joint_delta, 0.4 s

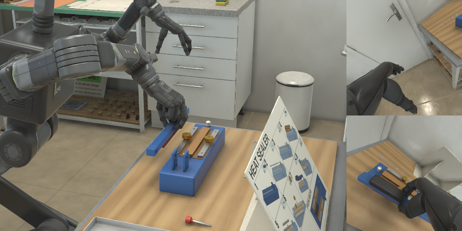R joints 129 34 -113 124 68 -76 103, 478 -104 128, 0 3 -100, 99 -16 0, 19, tips 15 30 124, 24 63 125, 6 64 125, -10 42 56, -22 42 51. L joints 16 69 35 125 76 -102 21, 386 428 195, 0 0 -100, -100 0 0, 96, tips 15 12 123, 21 -106 124, 4 -106 125, -13 -107 122, -28 -104 102. Torso joints 172. Base. Camera 736 -1506 753, -16 91 -39, 98 17 -1

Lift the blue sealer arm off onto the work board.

R476495474551445496572485t502519493i499490497m500491497r500500500l501499501 L499499500500499500500500 B500500500
